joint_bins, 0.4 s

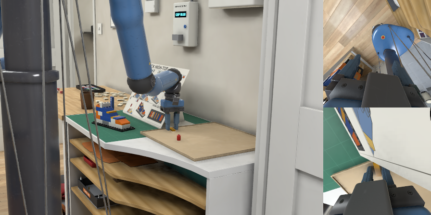R joints 1 17 76 0 -93 -41, 539 -227 22, 0 0 -100, 63 -77 0, 28. L joints 10 -48 143 0 -100 -10, 134 225 100, -9 -1 -100, 0 -100 1, 94. Torso joints 697. Base. Camera -1097 -796 451, 92 35 -19, 36 -93 1

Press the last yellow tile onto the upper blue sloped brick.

128 128 128 128 128 128 53 128 128 128 128 128 128 255 128 128 128 128
